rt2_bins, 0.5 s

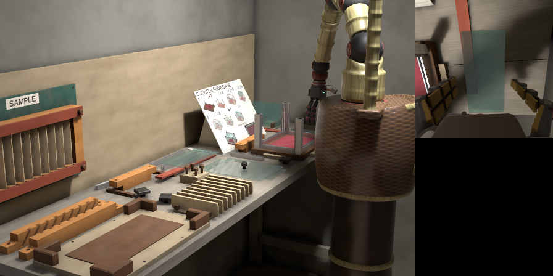R 342 -544 909, 1 9 -100, -13 -99 -9, 128. Base. Camera -363 2242 1556, 41 -88 -25, -91 -42 -1

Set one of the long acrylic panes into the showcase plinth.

0 128 130 107 119 131 128 8 128 128 128
